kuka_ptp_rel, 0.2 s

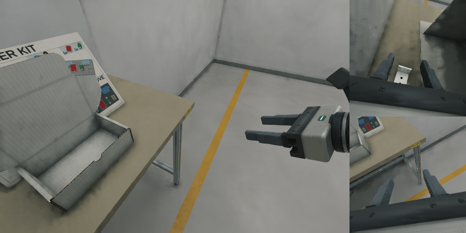R joints 28 66 -22 141 -107 57 10, 389 -138 148, 53 63 -57, 77 -64 0, 63. L joints 6 64 24 55 -76 73 -70, 448 630 57, 78 -32 -53, -38 -93 0, 56. Torso joints 365. Base. Head 10 42. Camera 122 14 395, 73 13 -67, 17 -98 0

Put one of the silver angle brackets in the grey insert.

L: PTP_REL {A1 1.92, A2 -1.36, A3 -1.79, A4 -2.63, A5 0.13, A6 -0.38, A7 -3.07}
